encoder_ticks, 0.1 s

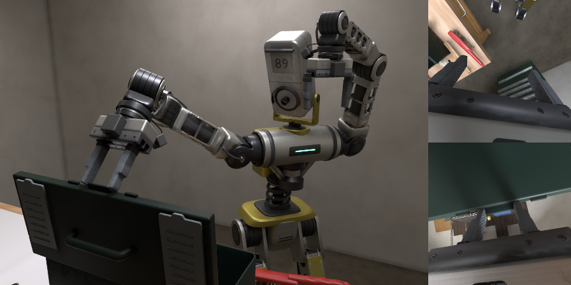R joints -13 123 19 63 -85 69 -147, 471 -648 389, 49 -49 -72, 71 71 0, 50. L joints 161 -3 -109 61 -18 109 -116, 275 -50 468, 0 0 -100, 0 100 0, 110. Torso joints 415. Camera 1093 -651 614, -92 31 -25, 32 95 0
1900,3447,2267,2770,1080,2835,373,50,3879,2011,807,2742,1844,3284,730,110,415

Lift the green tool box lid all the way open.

1863,3452,2279,2729,1096,2817,353,45,3879,2009,807,2739,1845,3285,731,110,415
